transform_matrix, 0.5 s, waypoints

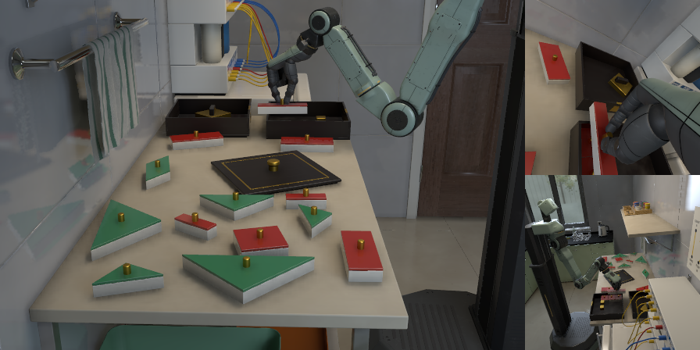R 557 -179 920, 1 0 -100, 89 -46 1, 1, tips 19 40 148, 22 67 150, 8 54 77, -13 51 68. Base. Camera 415 1610 1332, 10 -93 -34, -99 -11 0
matrix: 0.461 0.887 0.008 0.557 0.887 -0.461 0.001 -0.179 0.005 0.007 -1.000 0.920; gripper: 0.001; thumb: 0.019 0.040 0.148; index: 0.022 0.067 0.150; middle: 0.008 0.054 0.077; ring: -0.013 0.051 0.068
base: 0.000 0.000 0.000

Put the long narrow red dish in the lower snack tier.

matrix: 0.474 0.881 -0.001 0.519 0.881 -0.474 -0.001 -0.229 -0.001 0.000 -1.000 0.915; gripper: 0.000; thumb: 0.020 0.048 0.146; index: 0.024 0.059 0.147; middle: 0.008 0.054 0.076
